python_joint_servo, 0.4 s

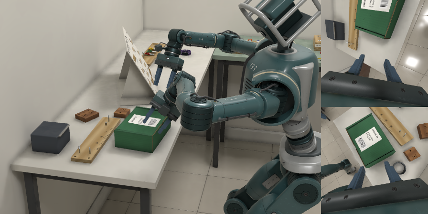R joints 81 49 -69 103 -85 76 -16, 496 -136 980, 19 47 -86, 93 -36 0, 55. L joints 102 54 -99 130 -116 78 -11, 450 181 951, 53 -1 -85, -85 2 -53, 55. Torso joints 335. Base. Camera 34 1705 1739, 23 -88 -41, -97 -25 0
right.servo_j([1.409, 0.858, -1.200, 1.803, -1.479, 1.327, -0.278])
right.gripper.move(0.055)
left.servo_j([1.780, 0.938, -1.735, 2.270, -2.020, 1.366, -0.194])
left.gripper.move(0.055)
torso.move(0.335)
base.move(0.000, 0.000, 0.000)

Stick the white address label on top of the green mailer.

finish()
